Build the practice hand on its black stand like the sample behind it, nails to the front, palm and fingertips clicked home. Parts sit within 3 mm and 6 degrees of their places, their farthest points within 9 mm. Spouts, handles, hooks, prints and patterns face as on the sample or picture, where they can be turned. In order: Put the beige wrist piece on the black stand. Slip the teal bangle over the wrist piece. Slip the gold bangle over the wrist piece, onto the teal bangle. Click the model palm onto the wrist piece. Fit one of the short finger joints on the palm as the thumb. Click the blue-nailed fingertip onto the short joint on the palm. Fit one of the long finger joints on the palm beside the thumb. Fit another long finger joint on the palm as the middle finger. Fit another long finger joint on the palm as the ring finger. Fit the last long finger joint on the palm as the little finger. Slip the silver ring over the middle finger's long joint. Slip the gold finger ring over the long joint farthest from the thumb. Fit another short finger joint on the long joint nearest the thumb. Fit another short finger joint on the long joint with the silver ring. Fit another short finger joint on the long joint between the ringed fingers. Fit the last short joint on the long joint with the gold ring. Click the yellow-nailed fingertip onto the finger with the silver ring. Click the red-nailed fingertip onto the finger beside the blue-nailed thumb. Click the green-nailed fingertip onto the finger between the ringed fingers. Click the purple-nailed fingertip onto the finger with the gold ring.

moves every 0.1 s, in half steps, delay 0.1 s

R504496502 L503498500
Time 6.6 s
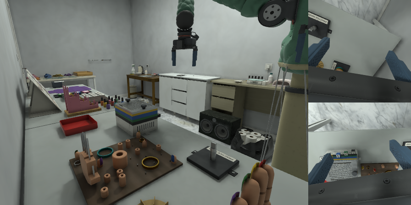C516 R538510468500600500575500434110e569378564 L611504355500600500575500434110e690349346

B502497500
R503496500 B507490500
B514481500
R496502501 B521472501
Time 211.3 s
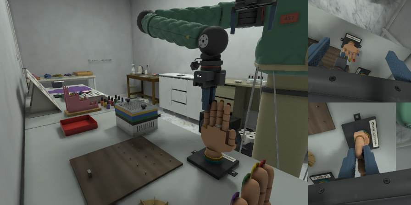C516 R546543383500600500579500561017e494450492 L589478412500600500575500434110e664337356

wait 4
R503496500500500500540
R503496500500500500540
R503496500500500500540
R503498500500500500537
hold
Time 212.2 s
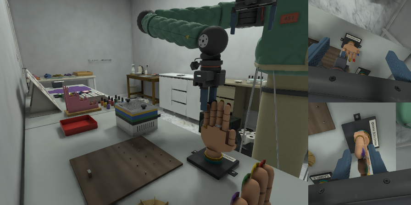C516 R546542383500600500579500561044e494450492 L589478412500600500575500434110e664337356

hold
R504492502
R504474502
R504452505500502500500
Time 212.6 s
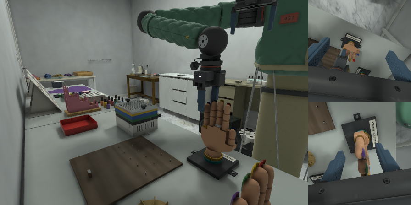C516 R546542383500600500579500561060e494450492 L589478412500600500575500434110e664338356

R508430512500508500500
R513418521500516500500e498468523
R517410530501522502500e498464525
R521410537501524502500e500464534 Le486510493
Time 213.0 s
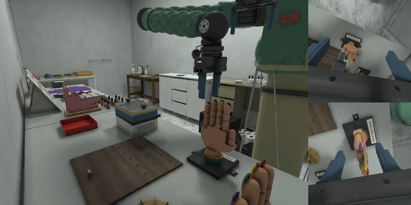C516 R546530385500600500583500556060e494445496 L589478412500600500575500434110e664337356

R521420540500524500500e501472536
R520428536500520500500e502478533
R515444527502514499500e501482523
R513460518502508499500
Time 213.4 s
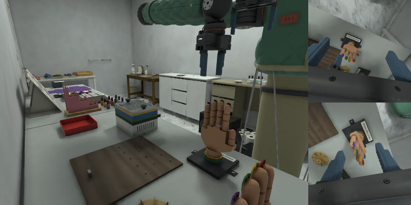C516 R550513393499600500591501542060e494438504 L589478412500600500575500434110e665338356

R508482509500504500500
hold
R503496500
hold
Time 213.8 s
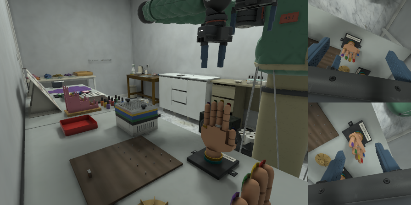C516 R551508396500600500593500538060e494436506 L589478412500600500575500434110e664337356

hold
hold
hold
hold
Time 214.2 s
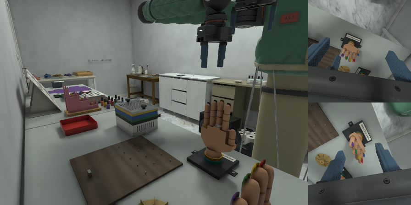C516 R551508396500600500592500538060e494436506 L589478412500600500575500434110e664337356

hold
hold
hold
hold
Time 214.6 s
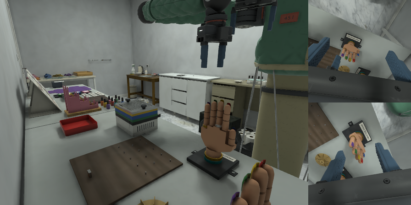C516 R551508396500600500592500538060e494436506 L589478412500600500575500434110e664337356

done
